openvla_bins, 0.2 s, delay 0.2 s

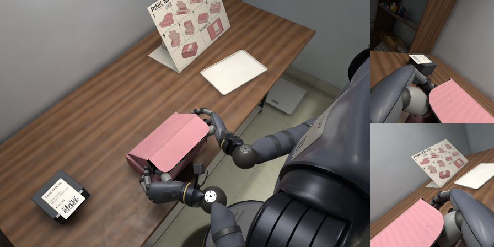R 23 0 909, -87 1 49, 23 -87 43, 64, tips 15 4 122, 23 83 125, 7 83 125, -10 40 66, -21 39 59. L -112 143 811, -48 -42 77, 87 -32 37, 0, tips 18 -37 124, 24 -51 126, 6 -47 124, -10 -43 56, -22 -42 51. Base. Camera 1648, -2 -56 -83

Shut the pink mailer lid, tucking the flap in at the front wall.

129 128 128 128 128 128 162 128 129 129 128 128 128 128 128 128 128 128 128 128 128 128 128 128 128 128 128 128 0 128 128 128 128 128 128 128 128 128 128 128 128 128 128 128 128 128 128
